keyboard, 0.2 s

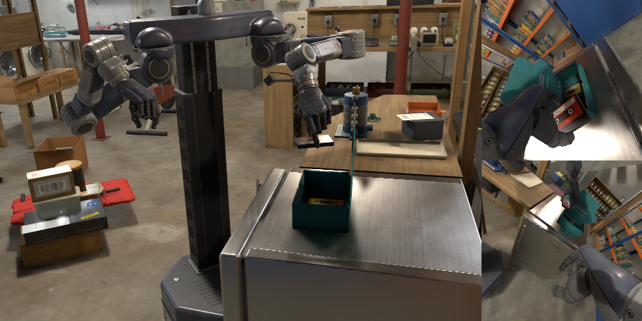R -291 382 1328, 0 100 1, 95 1 -33, 19, tips 15 23 125, 15 70 125, 6 44 74, -10 40 66, -21 40 59. L 183 430 1269, 14 99 2, -8 -1 100, 40, tips 14 -9 125, 15 -83 126, 6 -45 63, -10 -42 56, -22 -42 51. Base. Camera 1438, -2 36 93, 100 5 0

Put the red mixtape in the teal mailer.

R> x1 L> a3 f10 s41 e6 x15
